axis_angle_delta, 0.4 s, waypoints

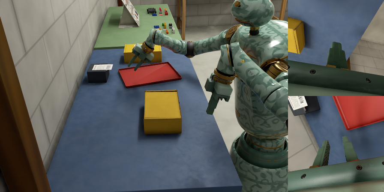R 659 -299 128, 62 -4 -78, -78 3 -62, 30. L 375 307 213, 26 0 -97, 0 100 0, 0. Base. Camera 600 1154 768, 0 -87 -50, -100 2 -5

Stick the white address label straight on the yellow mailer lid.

right position: 5.5 -8.0 -0.3; rotation: -0.04 -1.00 -0.05 7.1; gripper: 2.3
left position: 0.0 0.0 0.0
base: 0.0 0.0 0.0
